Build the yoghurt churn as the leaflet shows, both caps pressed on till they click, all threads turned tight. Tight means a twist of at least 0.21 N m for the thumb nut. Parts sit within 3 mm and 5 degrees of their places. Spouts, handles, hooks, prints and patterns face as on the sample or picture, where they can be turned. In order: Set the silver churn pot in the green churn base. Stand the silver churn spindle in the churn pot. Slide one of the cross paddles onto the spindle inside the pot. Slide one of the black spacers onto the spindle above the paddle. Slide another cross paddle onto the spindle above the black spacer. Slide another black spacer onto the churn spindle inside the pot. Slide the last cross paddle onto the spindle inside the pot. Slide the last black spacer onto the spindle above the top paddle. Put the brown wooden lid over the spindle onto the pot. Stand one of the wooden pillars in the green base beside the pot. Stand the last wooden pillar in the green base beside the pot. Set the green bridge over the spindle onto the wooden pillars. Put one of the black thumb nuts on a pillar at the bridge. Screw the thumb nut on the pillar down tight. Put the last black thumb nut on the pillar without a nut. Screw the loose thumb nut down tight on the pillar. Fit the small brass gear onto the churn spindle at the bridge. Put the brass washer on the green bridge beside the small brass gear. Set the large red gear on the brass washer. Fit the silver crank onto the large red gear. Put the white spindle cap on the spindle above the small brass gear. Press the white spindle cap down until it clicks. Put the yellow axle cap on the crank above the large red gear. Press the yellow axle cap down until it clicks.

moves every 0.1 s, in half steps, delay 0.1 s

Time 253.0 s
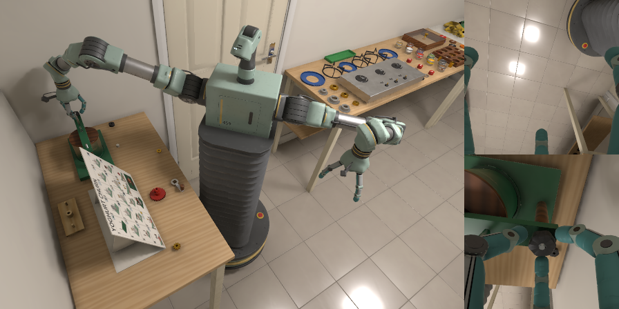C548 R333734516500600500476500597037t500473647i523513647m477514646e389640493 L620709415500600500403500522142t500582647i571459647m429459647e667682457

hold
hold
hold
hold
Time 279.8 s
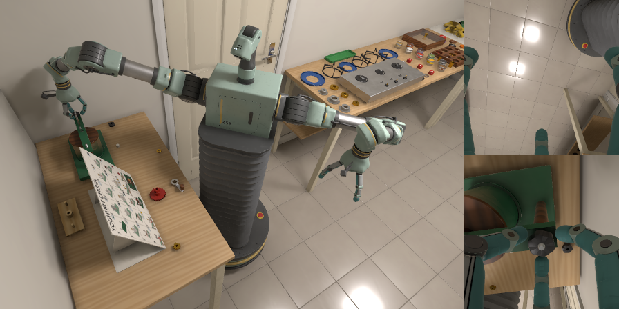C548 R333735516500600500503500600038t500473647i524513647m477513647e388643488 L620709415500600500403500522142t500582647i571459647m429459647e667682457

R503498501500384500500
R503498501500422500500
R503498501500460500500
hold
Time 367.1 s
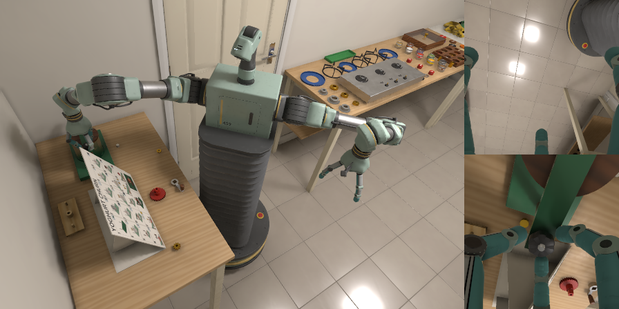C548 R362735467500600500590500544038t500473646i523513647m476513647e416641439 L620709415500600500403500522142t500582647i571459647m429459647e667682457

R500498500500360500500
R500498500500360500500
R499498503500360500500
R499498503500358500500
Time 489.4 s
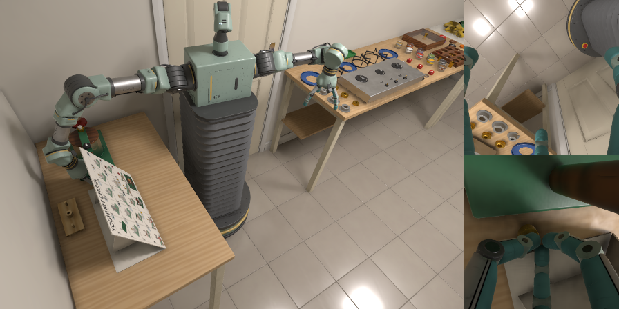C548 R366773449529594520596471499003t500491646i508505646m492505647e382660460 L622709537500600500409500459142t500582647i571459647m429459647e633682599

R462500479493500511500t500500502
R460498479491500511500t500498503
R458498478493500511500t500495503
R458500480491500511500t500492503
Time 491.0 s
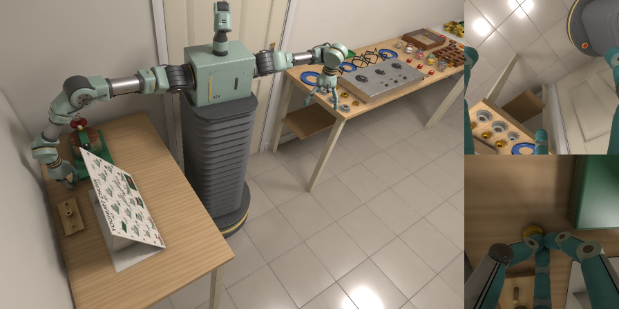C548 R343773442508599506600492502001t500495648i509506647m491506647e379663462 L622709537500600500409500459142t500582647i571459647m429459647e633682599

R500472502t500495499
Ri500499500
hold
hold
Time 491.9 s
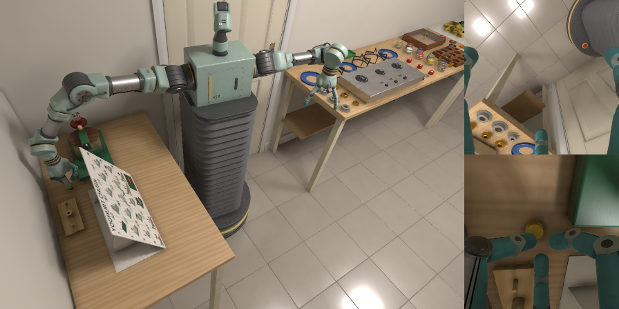C548 R342770442507600505599493509024t500482638i519510636m481510637e380659463 L622709537500600500409500459142t500582647i571459647m429459647e633682599

R494492501496470503500t500495496
R494492501496472503500t500497499i500500498
R496492501496472503500t500500498
R496494501496472503500t500498501
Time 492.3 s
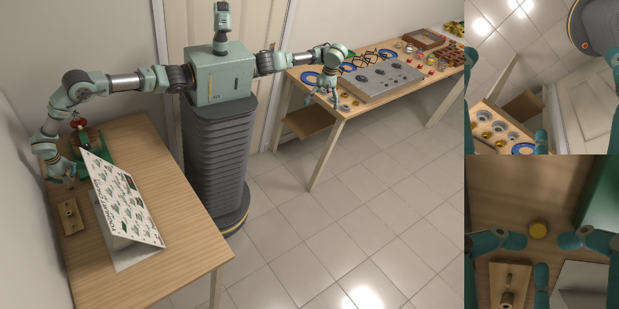C548 R341769441505600503596495526037t500474632i523513633m477513633e379658464 L622709537500600500409500459142t500582647i571459647m429459647e633682599

R496494501496472503500t500499501
R494494501496472503500
R494492501496474503500
R496492501498474504500
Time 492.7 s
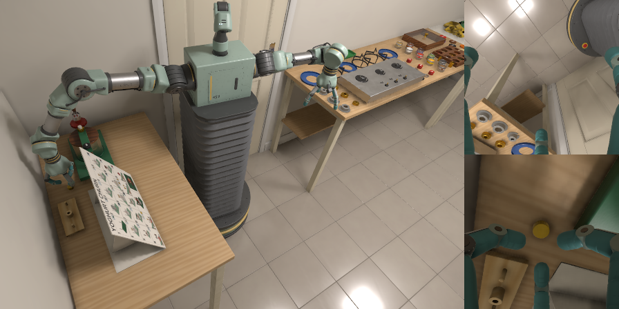C548 R341768441502600501591497541038t500473633i523513633m477513632e379656465 L622709537500600500409500459142t500582647i571459647m429459647e633682599

R496494501498480504500
R498494502498484504500
hold
hold
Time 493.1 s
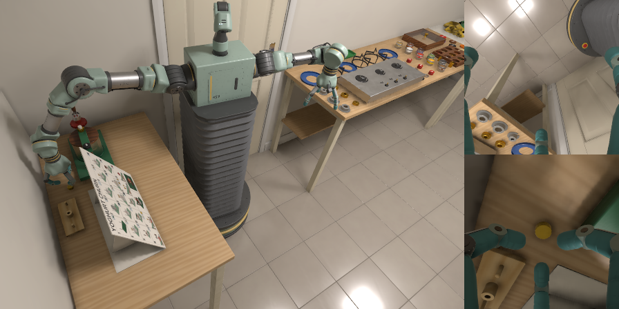C548 R340768441500600500586500551038t500473633i523513633m477513632e378655466 L622709537500600500409500459142t500582647i571459647m429459647e633682599

hold
R500498502
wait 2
R504510502
R508524503
R508542503
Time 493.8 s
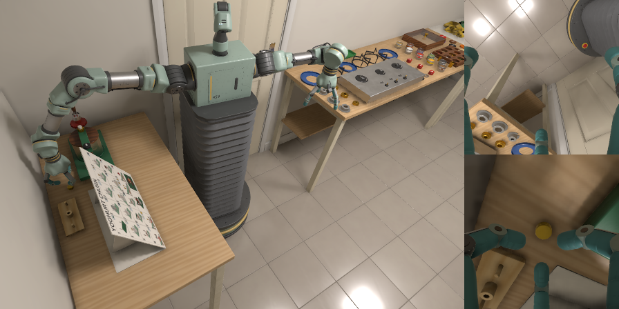C548 R340768441500600500585500552038t500473633i523513633m477513632e378655466 L622709537500600500409500459142t500582647i571459647m429459647e633682599

R506552503
R502550502
R500542502
R500528502
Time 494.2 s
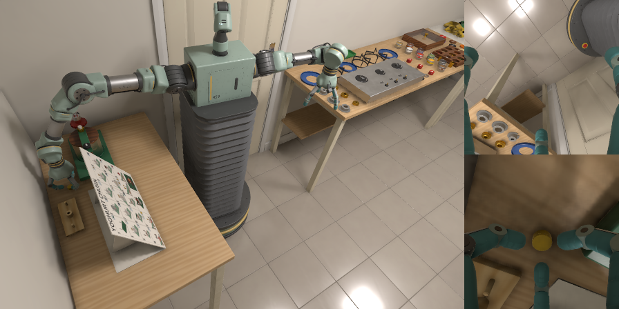C548 R341776441500600500585500552038t500473633i523513633m477513632e377661466 L622709537500600500409500459142t500582647i571459647m429459647e633682599

R500518502500500500500
R502510502
hold
hold
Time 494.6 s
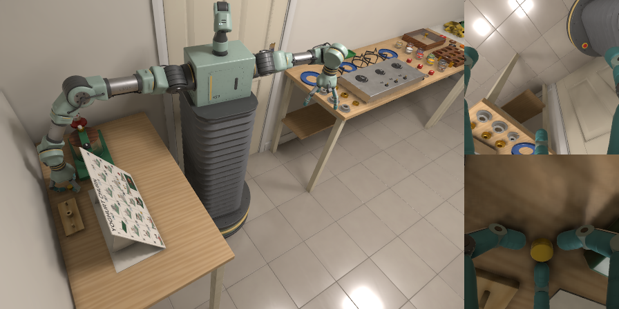C548 R341780441500600500585500552038t500473633i523513633m477513632e376665466 L622709537500600500409500459142t500582647i571459647m429459647e633682599

hold
Rt500505500i496498500m503498500
Rm504498500
Rt500505500i496498500m504498500
Rt500504500i496497500m504498500
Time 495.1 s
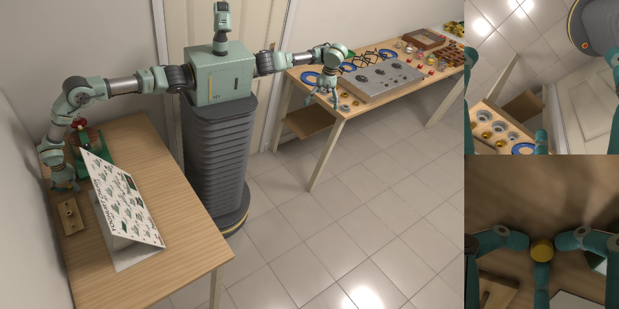C548 R341780441500600500585500552031t500477633i520512633m479512633e376666466 L622709537500600500409500459142t500582647i571459647m429459647e633682599

Ri496497500m504497500
Rt500503500i496497500m504497500
Rt500503500i495498500m504497500
Rt500504500i495498500m504498500
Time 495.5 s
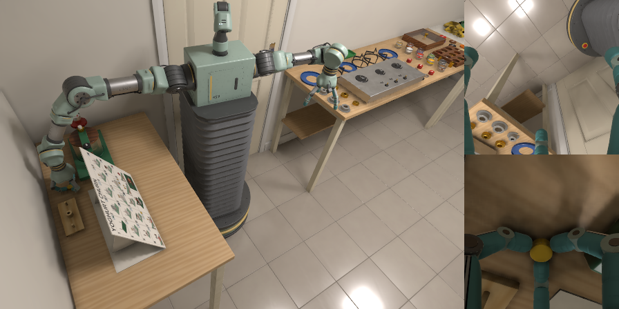C548 R341780441500600500585500552023t500480633i517509633m483509633e376666466 L622709537500600500409500459142t500582647i571459647m429459647e633682599

Rt500500499i498499499m502499499
Rt500502497i495497496m505498496
Rt500505495i492495493m509495493
Rt500506496
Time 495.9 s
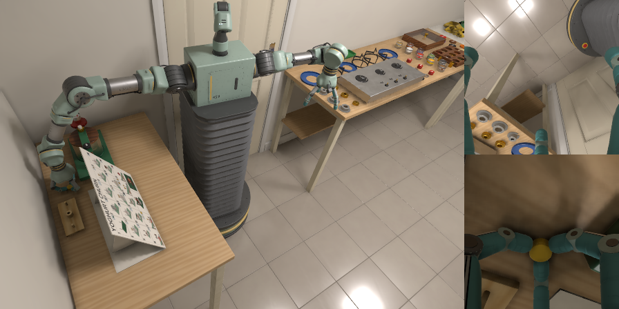C548 R341780441500600500585500552020t500481632i515508632m484509632e376665466 L622709537500600500409500459142t500582647i571459647m429459647e633682599

Rm508496495
hold
hold
Ri493496496
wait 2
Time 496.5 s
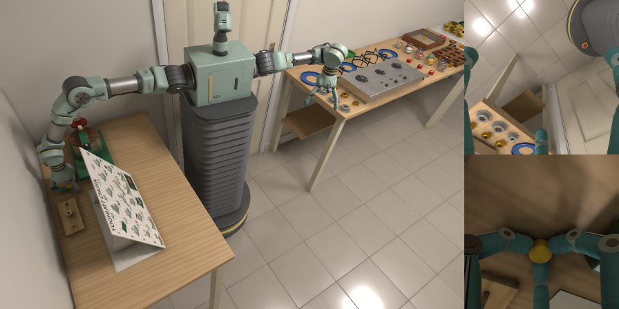C548 R341780441500600500585500552019t500481632i514508631m485508631e376666466 L622709537500600500409500459142t500582647i571459647m429459647e633682599

hold
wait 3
R500476502500506500500
R500452502500514500500
R500416502500536500500
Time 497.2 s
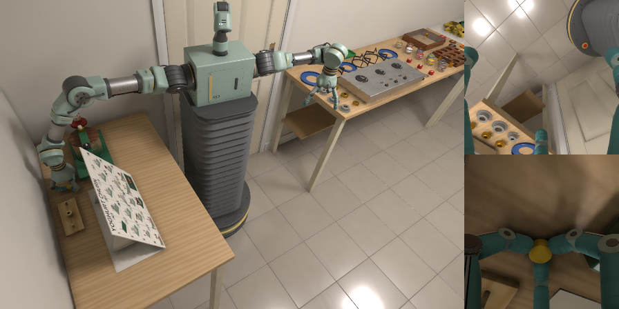C548 R341779441500600500586500551019t500481632i514508632m485508631e376665466 L622709537500600500409500459142t500582647i571459647m429459647e633682599

R502390502500556500500
R502370502500574500500
R502364502500580500500
R501364504500582500500e554408489
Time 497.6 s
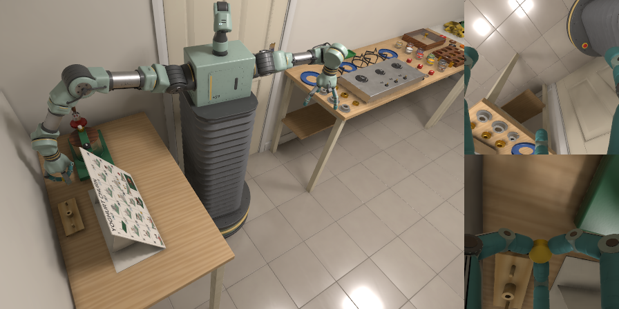C548 R341762441500600500597500522019t500481632i514508632m485508631e381653464 L622709537500600500409500459142t500582647i571459647m429459647e633682599

R499364504500582500500
R499366504500582500500
R499368504500580500500
R500384512500574498500
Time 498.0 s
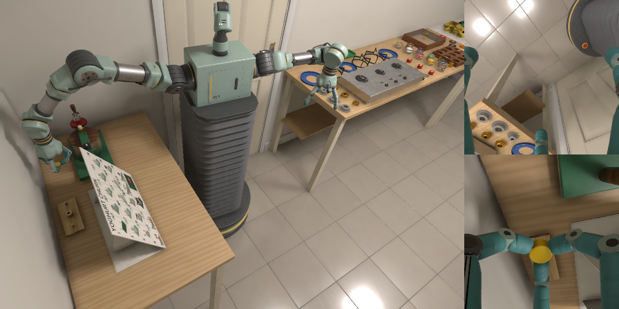C548 R341740441499600500597500476019t500481632i514508632m485508631e390638462 L622709537500600500409500459142t500582647i571459647m429459647e633682599

R501402526500570498500
R499426552500568498500i493495496m507495496e529458506
R498444578500570500500e522460515
R499458605500574500500
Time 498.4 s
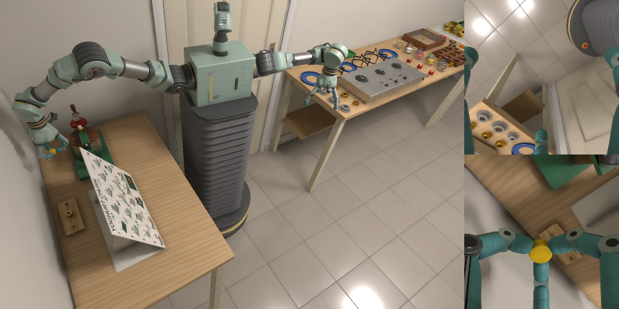C548 R341725446500600500580500440019t500481632i515508632m485508631e398630461 L622709537500600500409500459142t500582647i571459647m429459647e633682599

R498464621500578500500
R497464629500580500500e514482504
R497462631500580500500e510490499
R497462631500580500500e504494502
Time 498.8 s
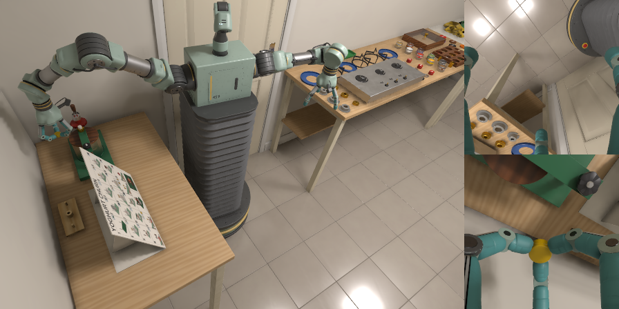C548 R340719465500600500546500411019t500481632i514508632m485508631e400624464 L622709538500600499409500459142t500582647i571459647m429459647e633682599

R497462629502580500500e494496511
R497464629500582498500e486496518
R497466629500582498500e479510509
R497476615500576498500e474526499
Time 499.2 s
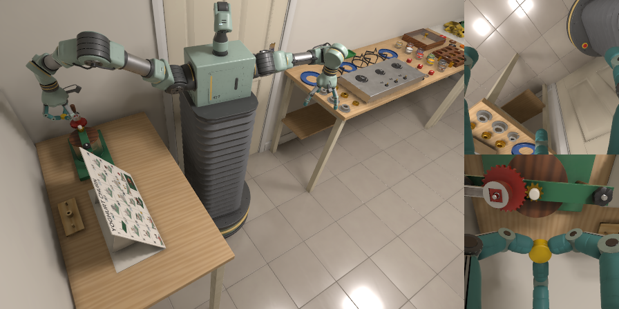C548 R340713485500600500502500400019t500481632i514508632m485508631e400623465 L622709537500600500409500459142t500582647i571459647m429459647e633682599

R498490596502568500500
R497512566502558500500
R499530540502550500500
R499544520500538500500
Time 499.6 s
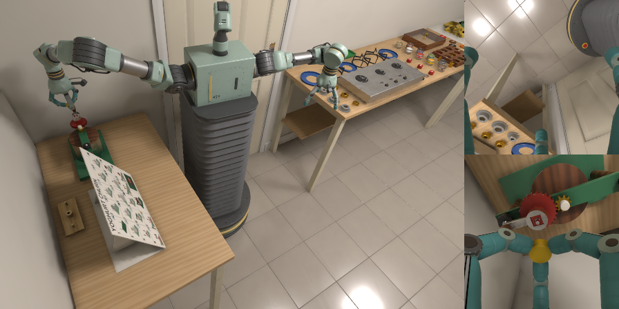C548 R340712500500600500464500407019t500481632i514508632m485508631e395627466 L622709537500600500409500459142t500582647i571459647m429459647e633682599

R501548510500526500500t500505498i493494495m508496496
R499536506500516500500
R499520504
R500506502500502500500
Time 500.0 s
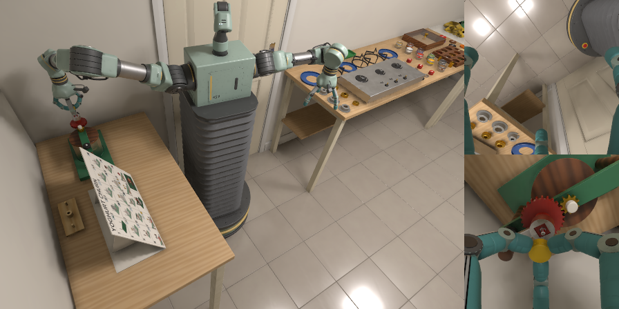C548 R340719502500600500450500413019t500481632i515507632m485508632e392633464 L622709537500600500409500459142t500582647i571459647m429459647e633682599

hold
hold
R504510499
R506522497
R506522497
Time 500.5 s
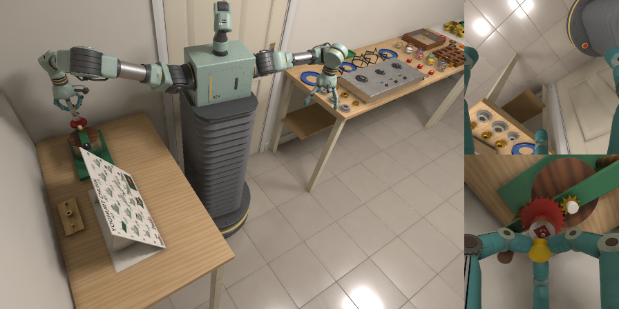C548 R340720502500600500450500413019t500481632i515507632m485508632e392634463 L622709537500600500409500459142t500582647i571459647m429459647e633682599

R504514499
hold
hold
hold
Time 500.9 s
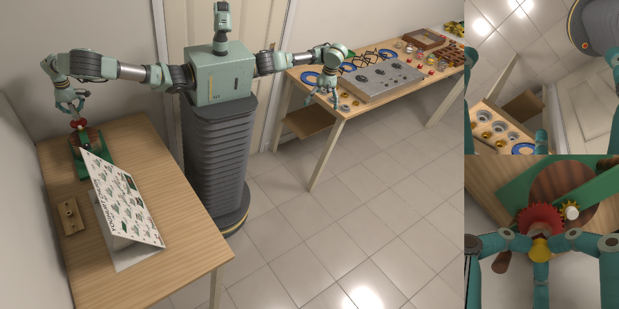C548 R341723501500600500450500413019t500481632i515507632m485508632e392635463 L622709537500600500409500459142t500582647i571459647m429459647e633682599

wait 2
R500500500500502498500
R500504500
R500510502
R500512502
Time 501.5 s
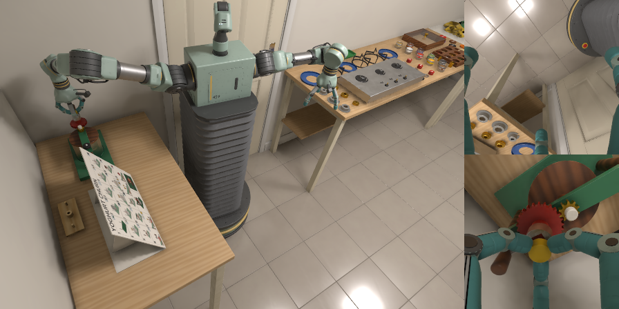C548 R341723501501600500449501414019t500481632i515507632m485508632e391635462 L622709537500600500409500459142t500582647i571459647m429459647e633682599

R500514502
R500514502
hold
hold
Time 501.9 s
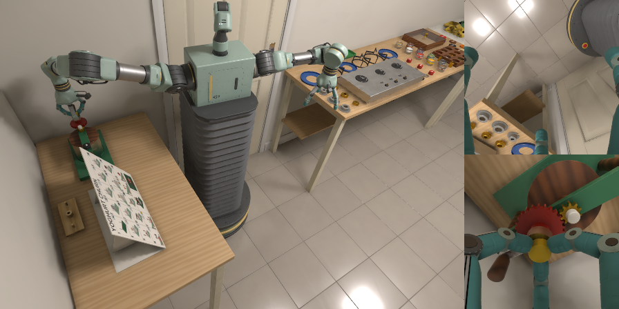C548 R341726501501600500449501414019t500481632i515507632m485508632e391637462 L622709537500600500409500459142t500582647i571459647m429459647e633682599

R500500502t500506496i493496495m506495495
hold
hold
hold
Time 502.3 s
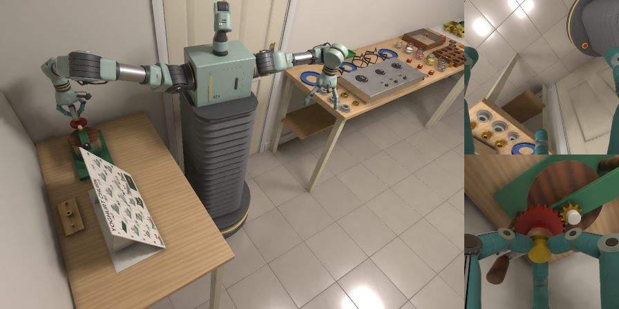C548 R341726501501600500449501414019t500481632i515507631m485507631e390637462 L622709537500600500409500459142t500582647i571459647m429459647e633682599

hold
hold
R498500502
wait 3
Rt500504498i496497498m505498498
Rt500501500i499499500m501499500
Rt500499500i501500500m499500500
